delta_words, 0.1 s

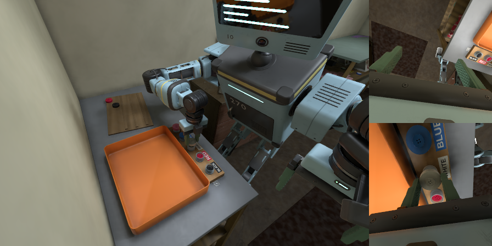R 48 553 529, -1 100 0, 87 1 49, 41. L 253 329 144, 0 100 -1, -62 1 78, 110. Base. Camera 628, 2 65 76, 100 -3 0

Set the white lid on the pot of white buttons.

R down 8 close 11 B500500500
